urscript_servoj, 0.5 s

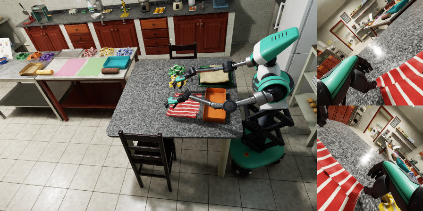R joints 66 17 -43 57 29 -48 19, 764 -144 873, 26 4 -96, 95 14 27, 34, tips 15 23 124, 21 71 125, 4 71 125, -13 72 121, -28 74 109. L joints 73 13 -47 45 33 -43 17, 788 130 882, 28 -4 -96, -95 15 -28, 33, tips 15 -23 124, 21 -71 125, 4 -71 126, -13 -72 122, -27 -74 109. Torso joints 224. Base. Camera 491 1399 2109, 22 -70 -68, -97 -19 -13
servoj([1.1555, 0.2998, -0.7522, 0.9875, 0.5090, -0.8342, 0.3352]) # right
rq_move(165) # right
set_thumb([0.015, 0.023, 0.124]) # right
set_index([0.021, 0.071, 0.125]) # right
set_middle([0.004, 0.071, 0.125]) # right
set_ring([-0.013, 0.072, 0.121]) # right
set_little([-0.028, 0.074, 0.109]) # right
servoj([1.2725, 0.2234, -0.8286, 0.7821, 0.5837, -0.7462, 0.2939]) # left
rq_move(166) # left
set_thumb([0.015, -0.023, 0.124]) # left
set_index([0.021, -0.071, 0.125]) # left
set_middle([0.004, -0.071, 0.126]) # left
set_ring([-0.013, -0.072, 0.122]) # left
set_little([-0.027, -0.074, 0.109]) # left
set_torso([0.224])
set_base([0.000, 0.000, 0.0000])

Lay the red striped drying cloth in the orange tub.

servoj([1.1591, 0.4082, -0.7226, 1.2765, 0.6476, -1.1985, 0.3056]) # right
rq_move(143) # right
set_thumb([0.015, 0.018, 0.124]) # right
set_index([0.021, 0.076, 0.125]) # right
set_middle([0.004, 0.076, 0.125]) # right
set_ring([-0.013, 0.077, 0.122]) # right
set_little([-0.028, 0.078, 0.109]) # right
servoj([1.2509, 0.4084, -0.8353, 1.2019, 0.7161, -1.1360, 0.3281]) # left
rq_move(143) # left
set_thumb([0.015, -0.018, 0.124]) # left
set_index([0.021, -0.076, 0.125]) # left
set_middle([0.004, -0.076, 0.126]) # left
set_ring([-0.013, -0.077, 0.122]) # left
set_little([-0.028, -0.079, 0.109]) # left
set_base([0.000, 0.000, 0.0001])
